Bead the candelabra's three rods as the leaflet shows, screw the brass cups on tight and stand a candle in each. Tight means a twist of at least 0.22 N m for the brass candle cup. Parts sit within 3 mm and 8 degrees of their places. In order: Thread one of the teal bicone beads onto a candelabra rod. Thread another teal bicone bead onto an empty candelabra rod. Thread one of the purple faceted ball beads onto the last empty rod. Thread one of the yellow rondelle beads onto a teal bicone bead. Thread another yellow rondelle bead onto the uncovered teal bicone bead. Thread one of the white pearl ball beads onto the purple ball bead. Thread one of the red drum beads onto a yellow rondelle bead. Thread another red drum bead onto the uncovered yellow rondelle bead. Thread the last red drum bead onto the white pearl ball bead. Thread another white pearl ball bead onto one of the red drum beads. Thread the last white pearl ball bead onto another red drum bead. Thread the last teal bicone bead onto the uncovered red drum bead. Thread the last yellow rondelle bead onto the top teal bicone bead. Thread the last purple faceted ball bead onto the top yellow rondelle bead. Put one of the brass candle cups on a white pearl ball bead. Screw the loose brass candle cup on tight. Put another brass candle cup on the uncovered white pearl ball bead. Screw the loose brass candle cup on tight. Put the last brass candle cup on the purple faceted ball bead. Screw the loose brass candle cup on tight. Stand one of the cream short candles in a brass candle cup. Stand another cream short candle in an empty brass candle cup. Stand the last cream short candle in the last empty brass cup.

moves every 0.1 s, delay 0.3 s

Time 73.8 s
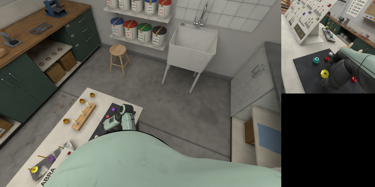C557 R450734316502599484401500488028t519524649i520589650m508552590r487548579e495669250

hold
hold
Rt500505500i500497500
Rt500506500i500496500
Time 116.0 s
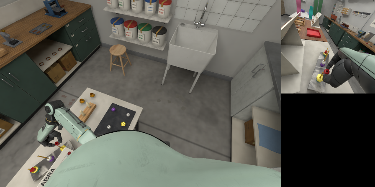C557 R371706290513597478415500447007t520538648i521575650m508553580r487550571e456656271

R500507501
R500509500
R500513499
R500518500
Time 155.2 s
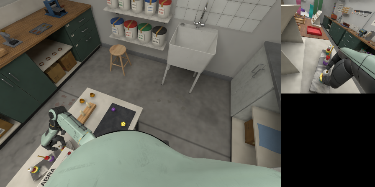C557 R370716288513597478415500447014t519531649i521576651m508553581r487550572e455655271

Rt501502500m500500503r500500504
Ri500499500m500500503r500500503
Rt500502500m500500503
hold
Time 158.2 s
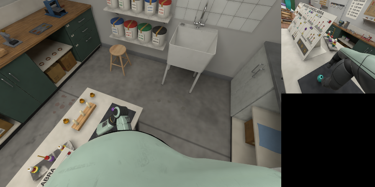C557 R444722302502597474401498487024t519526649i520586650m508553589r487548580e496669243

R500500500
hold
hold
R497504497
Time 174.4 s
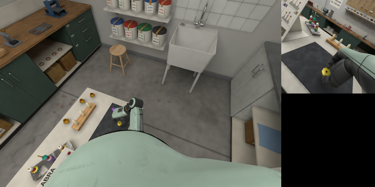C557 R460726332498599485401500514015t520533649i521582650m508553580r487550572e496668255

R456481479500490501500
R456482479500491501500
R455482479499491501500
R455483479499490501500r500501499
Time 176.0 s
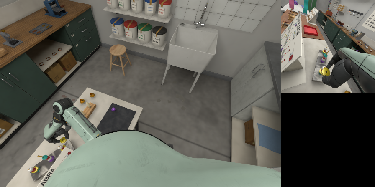C557 R379696293508599487412501453015t520533649i521582650m508553580r487551571e463660267

R464493484500491501500
R471495487500492501500
R478496490500493501500
R486499494500495501500
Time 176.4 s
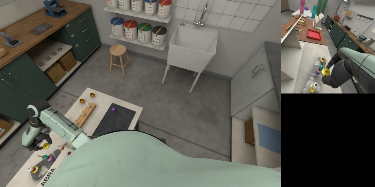C557 R362692285510599487419501441015t520533649i521582650m508553580r487551571e452654270

R493501497500497501500
R497501499t502506499i500495499
hold
hold
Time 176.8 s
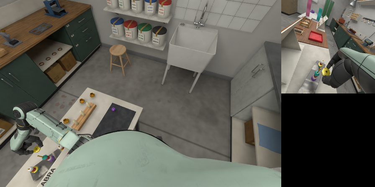C557 R354691281511599488425501433015t520533649i521582650m508553580r487551571e442648271

R501500500
hold
hold
hold
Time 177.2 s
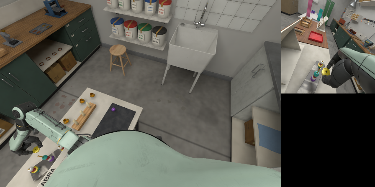C557 R353691281511599488426500433015t521533649i520582650m508553580r487551571e441647271

R502500493
R504502485
R504505483
R504508485
R503509492
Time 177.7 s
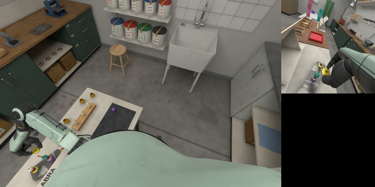C557 R354691279511599488425500433015t521533649i520582650m508553580r487551571e442648270

R501509498
R499507500
R500507500
R501510500
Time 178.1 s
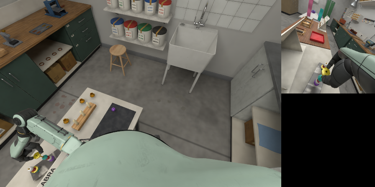C556 R355695274511599489426500433015t521533649i520582650m508553580r487551571e444651267

R501513500t500505499
R500517500
R501520500
R501517500
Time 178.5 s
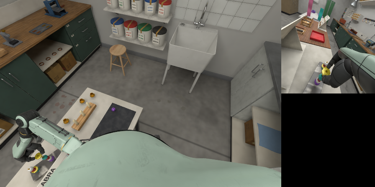C557 R355699274511599488426500433015t521534649i520583650m508553580r487551571e445651267

R501511500t500504499i501495499
R500505500t500501500i500498500
Rt500499500i500501500
hold
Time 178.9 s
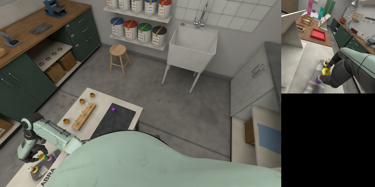C557 R355706274511599488426500433015t520534649i520583650m508553580r487551571e445651266

Rt501499500i500501500
Rt501499500i500501500
Rt501497500i500503500
Rt500496500i500503500
Rt500495500m500499504r500499504
Rt499496500i499500500m500500507r500499506
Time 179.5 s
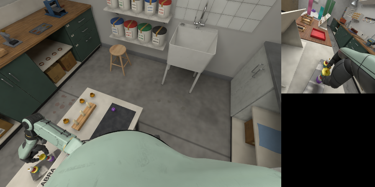C557 R355707274511599488426500433018t520532649i520585650m508553580r487551571e445651266

Ri500499500m500500507r500499506
Rm500500503r500499504
Rm500500503
Rr500499502
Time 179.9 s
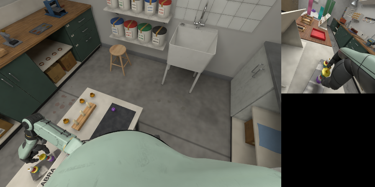C557 R355707274511599488426500433024t520526649i519587650m508552585r487549576e445651266

Rr500500501
R501499500
R500493500
R500485500t500499500i500501500
R500476500t500498500
R501471500
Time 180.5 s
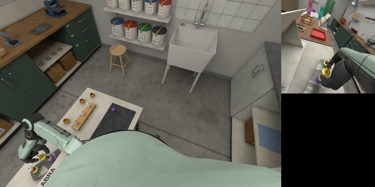C557 R355707274511599488426500433025t520526649i520587650m508552589r487548580e445652266

R502472502500501500500
R504476506499503500500
R511483515499506499500m500500501
R519489524499510499500
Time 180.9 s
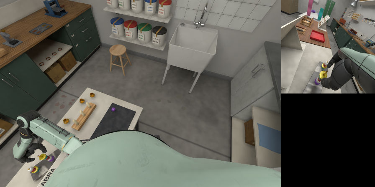C557 R355697274510599489426500433027t520524649i520588650m508553589r487549580e445651266

R526496531498512500500
R531502536498512500500
R533507538498512499500
R533510538499511499500
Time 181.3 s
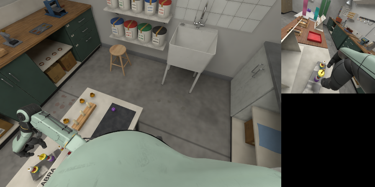C557 R360689280509599487419500441027t520524649i520588650m508552590r487549580e449653268

R533511537499511499500
R534513536499511499500
R534513536500510499500
R534514536500510499500
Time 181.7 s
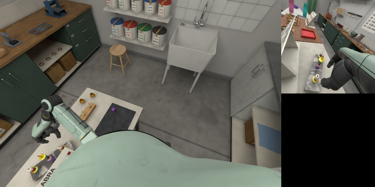C557 R376692298506598482409498459027t520524649i520588650m508552590r487549580e463658271

R534515536499510499500
R534515535499509499500
R534515535500509499500
R535516535500510499500
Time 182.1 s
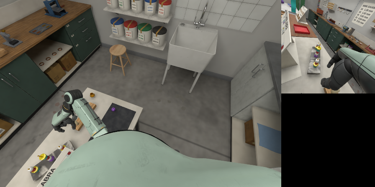C557 R391698314503598479403498474027t520524649i520588650m508552590r487549580e471660274

R535516534500510499500
R535516534500509499500
R535515534500509499500
R535516533500509499500
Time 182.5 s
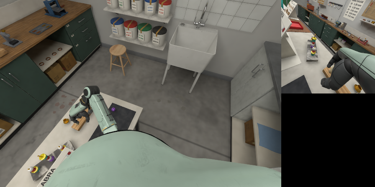C557 R405704328501597478401498487027t520524649i520588650m508552590r487549580e476661276

R535516533500510499500
R535516533500510500500
R536516532500510500500
R535515531500510499500
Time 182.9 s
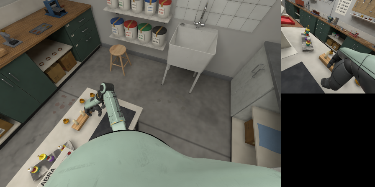C557 R422712345498597476400499504027t520524649i520588650m508552590r487549580e483659282

R531514528500509499500
R527512524499508499500
R522510519500508499500
R517507515500507499500
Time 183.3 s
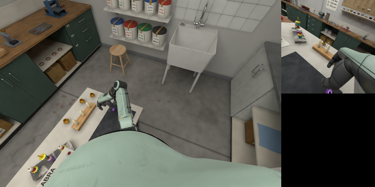C557 R438719359494597475402499519027t520524649i520588650m508552590r487549580e488657289

R511505509500504499500
R506503505501502499500
R503501502
hold
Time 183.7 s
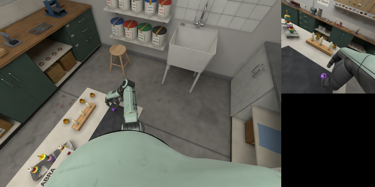C557 R446723366492596474404500529027t520524649i520588650m508552590r487549580e491655292

R500500500500500500500
hold
hold
hold
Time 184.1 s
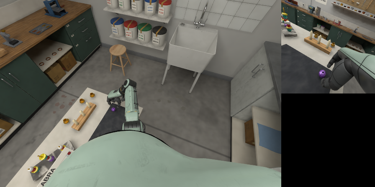C557 R448724368492597475405500531027t520524649i520588650m508552590r487549580e491654293

R495503498
R491508496
R491514496
R493519497
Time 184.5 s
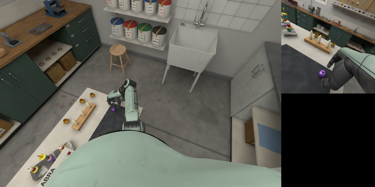C557 R448724368492597475405500531027t520524649i520588650m508552590r487549580e491654293

R497520499
R500517500
R501512500
R500508499
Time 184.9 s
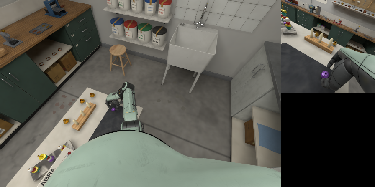C557 R444732366492596475405500531027t520524649i520588650m508552590r487549580e490654294

R500504500
hold
hold
Rt500503500i500498500
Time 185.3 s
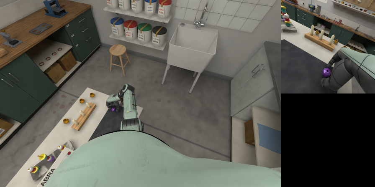C557 R444736366492596475405500531027t520524649i520588650m508552590r487549580e490653295

Rt500506500i500495500
Ri500495500
Rt500505500i500495500
Rt499505500i500494500
Rt500505500i501494500
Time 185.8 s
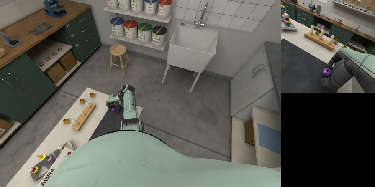C557 R444736366492597475405500531023t520527649i520586650m508552590r487549580e490653296

Rt500501500i500498500
Rt501504499i501495499m500500498r500500499
Rt501505498m500499496r500500496
Rt501507498i501493498
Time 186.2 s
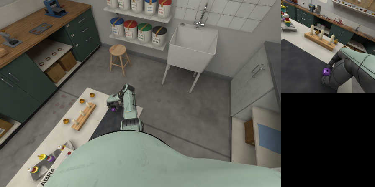C557 R444736366492597475405500531016t519532649i520581651m508552590r487549580e490653296

Rm500500496r500500496
Rm500500496r500500497
Rm500500496r500500497
R500499500
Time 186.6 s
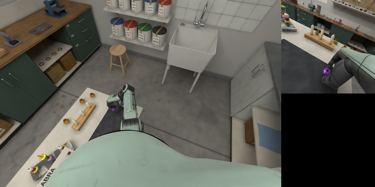C557 R444736366492597475405500531015t520532648i521580650m508552586r487549576e490653296

R500493500m500501498r500501498
R499487499
R496485496500499500500
R492485492500496500500
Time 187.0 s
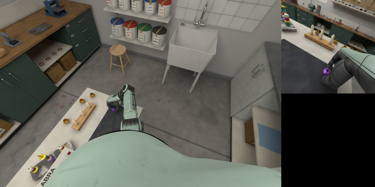C557 R444736366492597475405500531015t520532648i521580650m508552582r487549573e490653296

R485484486500493500500
R477483480499490500500
R471482473499489500500
R466481469500489500500
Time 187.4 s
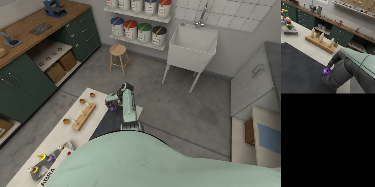C557 R442730365493597475404500528015t520532648i521580650m508553581r487550572e489655292

R464482466499488501500
R464482466499488501500
R464483467499489500500
R463483467499489500500
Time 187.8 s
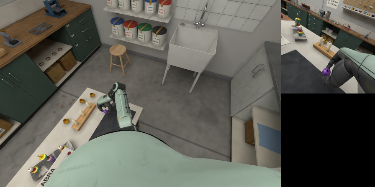C557 R430722353497597475401501513015t520532648i521580650m508553581r487550571e485658286

R462484466499489501500
R463484465499490501500
R463484465499490500500
R463485466499489500500
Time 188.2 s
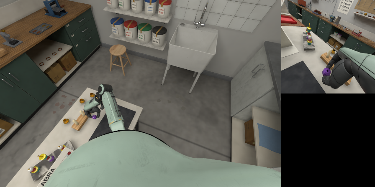C557 R414714338502597475400501495015t520532648i521580650m508553581r487550571e479659281

R463485466499489501500
R463485466499490501500
R462485466499490501500
R462485466499489501500
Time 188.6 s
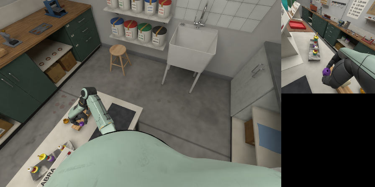C557 R398707323507597475402501478015t520532648i521580650m508553581r487550571e471659278

R463485466500489501500
R463486465500489500500
R464486465499489500500
R465486467499489501500
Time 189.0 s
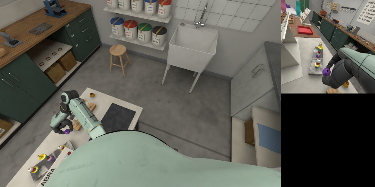C557 R381701307510597476407500462015t520532648i521580650m508553581r487550571e462656276

R467487470500489501500
R471489474500490501500
R478491479499491501500
R484493484499493500500t502506499i500494499m500500499
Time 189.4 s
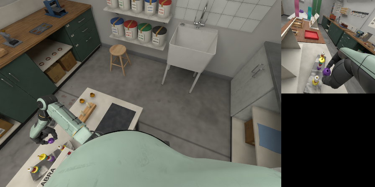C557 R365694292514597478415501447015t520532648i521580650m508553581r487550571e449651275

R489496490500495500500
R494497495500497501500
hold
R500499500
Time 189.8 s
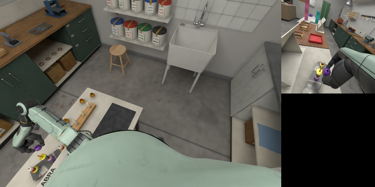C557 R355691282518596480424500435015t520532649i520580650m508553580r487550571e439644274

hold
hold
R500500500
hold
hold
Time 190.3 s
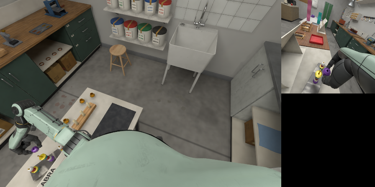C557 R353690281517597480426500433015t521532649i520580650m508553580r487550571e437643274

R502500493
R503502487
R503505484
R502507485
R502508490
R501508497
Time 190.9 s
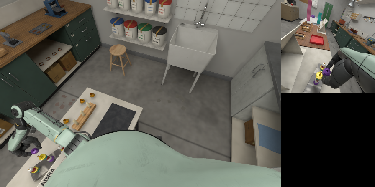C557 R354691277517597481426500433015t521532649i520580650m508553580r487550571e439646271

R500507501
R500507501
R500507500
R500508500
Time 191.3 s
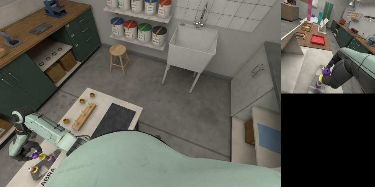C557 R354694273517597481426500433015t521532649i520580650m508553580r487550571e440647270

R500511500
R500515500t500506499i501493499
R500513500
R500509500t500505499i501495499
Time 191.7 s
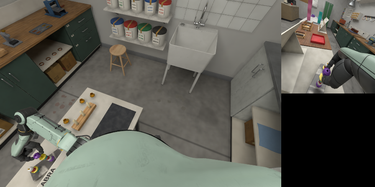C557 R354697273517596480426500433015t521532649i520580650m508553580r487550571e440647270

Rt500502500i500499500
Rt501500500i500501500
Rt501499500
Ri500501500
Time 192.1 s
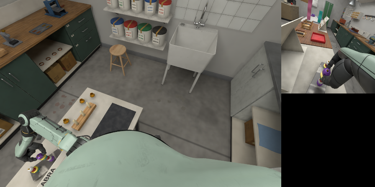C557 R354703273517596480426500433015t520532649i520580650m508553580r487550571e440647270

Rt500499500
Rt500497500i499503500
R501500500t500496500i499504500
Rt499497500m500500502r500500502
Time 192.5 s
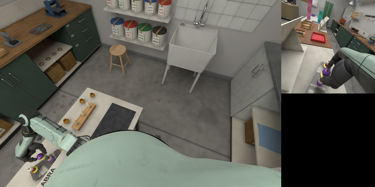C557 R354703273517597480426500433018t521530649i520582651m508553580r487550571e440647270

Rt499499500m500501504r500499505
R500500500i500500499m500501505r500499506
Rm499501504r500499505
hold
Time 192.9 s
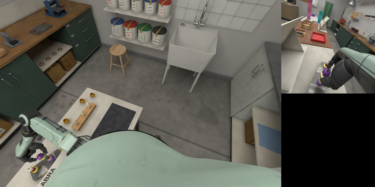C557 R354703273517597480426500433023t521527649i519585651m508553580r487550572e440647270

Rm500500503r500500502
hold
Rm500500502
Rm500500502
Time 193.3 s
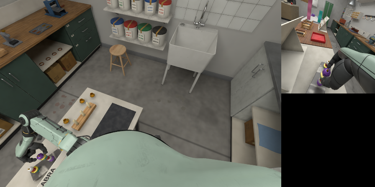C557 R354703273517597480426500433024t520527649i520586650m508554587r487548579e440647270

R500499500m500499502
R500493500
R500486500
R500479500
R500475500
R500475500
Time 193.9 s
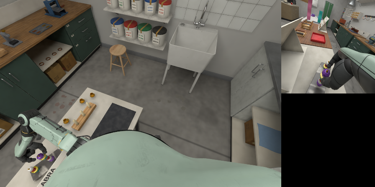C557 R354701273517597480426500433023t520527649i520586650m508553589r487548580e440647270

R500479500
R500485500
R500491500
R500496500
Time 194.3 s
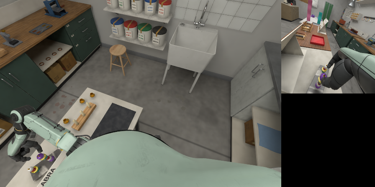C557 R354690273517597481426500433023t520527649i520586650m508552589r487548580e440647270

hold
hold
hold
Rt499496501i501506502m499500505
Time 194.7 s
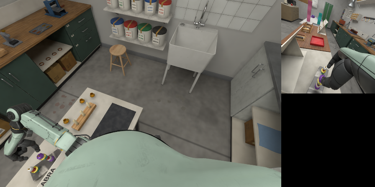C557 R354687273517597481426500433023t520527649i520586650m508552589r487548580e439646270

Rt499484502i500519502m498505524
Rt500472501i507530501m498531550
Rt501468498i507529498m500560552
Rt500476496i508518497m502559531
Ri505508498m502540509
Rt500495499i503503499m501519500
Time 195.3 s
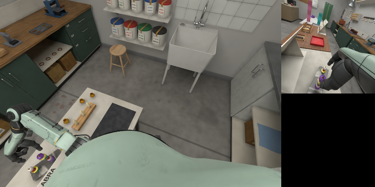C557 R354687273517597480426500433067t519505651i524613652m507569632r487548580e439646270

hold
Rm500504499
hold
hold
